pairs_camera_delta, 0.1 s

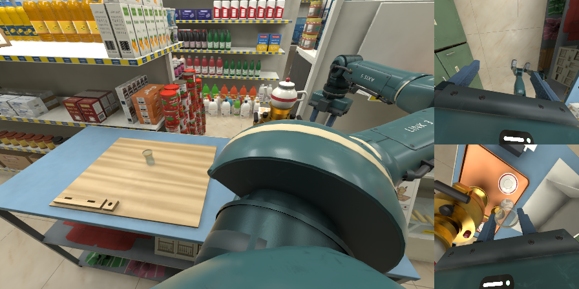R 376 -65 610, -1 79 61, 56 51 -65, 45. L -545 340 -17, 0 79 62, 45 -55 70, 110. Base. Head -63 38. Camera 1391, 0 -79 -62

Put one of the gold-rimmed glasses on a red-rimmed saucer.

R: position x=+26 y=+39 z=+36 rotation rx=+0.0 ry=+3.5 rz=+2.8 grip=-5 | L: position x=+0 y=+0 z=+0 | base forward=+0 left=+0 turn_left=+0.0 | head pan=+0.1 tilt=+0.0
